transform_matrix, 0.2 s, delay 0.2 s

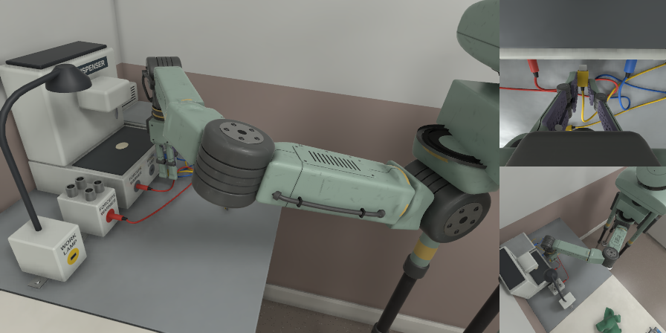R 753 -217 48, 0 -1 -100, -13 -99 1, 17. Base. Camera 528 458 503, 3 -85 -53, -99 -8 8
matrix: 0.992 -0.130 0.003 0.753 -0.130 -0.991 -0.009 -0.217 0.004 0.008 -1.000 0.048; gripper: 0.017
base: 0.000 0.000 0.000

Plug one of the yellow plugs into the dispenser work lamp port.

matrix: 0.992 -0.129 0.004 0.756 -0.129 -0.992 -0.009 -0.217 0.005 0.008 -1.000 0.048; gripper: 0.009
